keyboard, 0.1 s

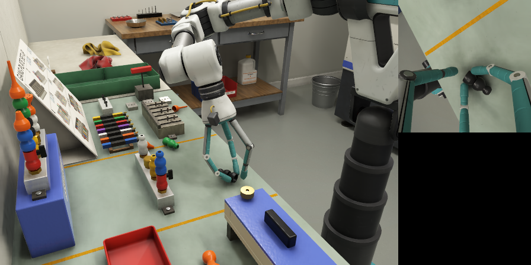R 85 486 693, 27 94 -21, -75 34 57, 27, tips 0 -20 199, 18 10 199, -17 9 199. Base. Camera 510, -1 47 88, 100 1 0

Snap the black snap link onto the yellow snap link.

> x4 thumb 0 1 0
